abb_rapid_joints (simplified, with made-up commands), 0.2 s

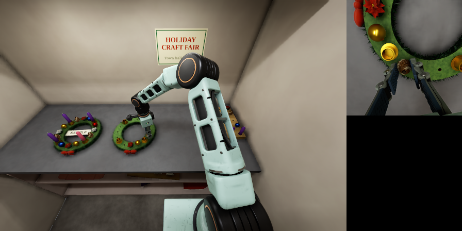R joints -9 54 35 91 -38 48 -57, 489 291 57, 0 0 -100, 90 44 0, 29. Torso joints 389. Base. Camera -1 133 726, 70 0 -72, -1 -100 0
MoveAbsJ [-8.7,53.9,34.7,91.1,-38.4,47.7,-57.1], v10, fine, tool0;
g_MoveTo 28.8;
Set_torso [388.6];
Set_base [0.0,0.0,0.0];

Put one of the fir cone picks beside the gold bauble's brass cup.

MoveAbsJ [-8.8,54.0,34.5,91.3,-38.6,47.3,-56.9], v20, fine, tool0;
g_MoveTo 20.9;
Set_base [-0.1,-0.1,0.0];
